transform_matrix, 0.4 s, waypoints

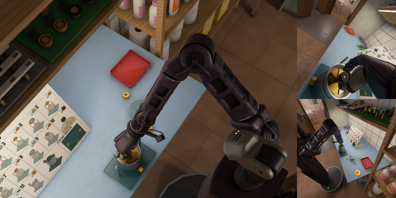R 393 66 163, -1 0 -100, 25 97 0, 30, tips 12 18 104, 20 60 105, 5 60 105, -8 35 49, -19 34 45. Base. Camera 160 277 1305, 23 -33 -91, -81 -59 1
matrix: -0.967 0.253 -0.009 0.393 0.253 0.967 -0.001 0.066 0.009 -0.003 -1.000 0.163; gripper: 0.030; thumb: 0.012 0.018 0.104; index: 0.020 0.060 0.105; middle: 0.005 0.060 0.105; ring: -0.008 0.035 0.049; little: -0.019 0.034 0.045
base: 0.000 0.000 0.000

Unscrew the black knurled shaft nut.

matrix: -0.372 0.928 0.000 0.394 0.928 0.372 0.003 0.065 0.003 0.001 -1.000 0.164; thumb: 0.013 0.018 0.104; middle: 0.005 0.061 0.105; ring: -0.008 0.034 0.054; little: -0.017 0.032 0.049
